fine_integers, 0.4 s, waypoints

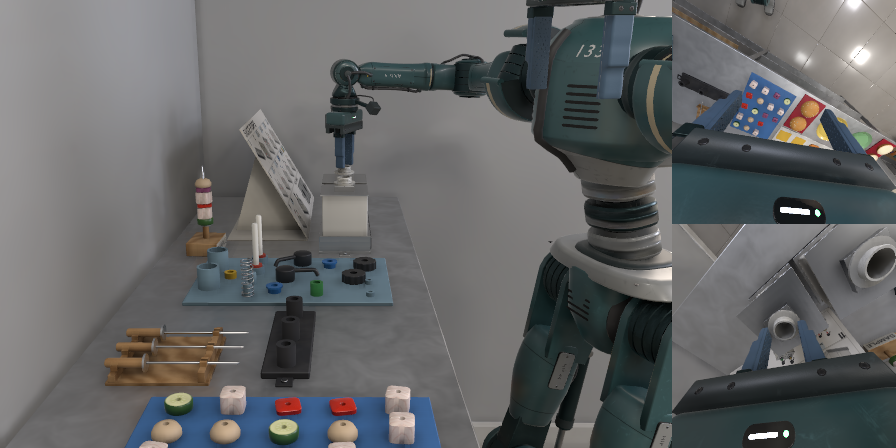R 306 -593 1045, 0 0 -100, 66 75 0, 38. L 351 348 1294, 0 0 -100, 0 100 0, 110. Base. Camera 763 942 1341, -26 -93 -27, -96 27 0
30596,-59266,104532,11139,29357,9,3807,35125,34762,129419,-39,31412,-32,11000,0,0,0

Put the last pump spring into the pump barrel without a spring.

31620,-57967,105862,11136,29359,9,3807,35124,34763,129419,-39,31412,-33,11000,11,7,1
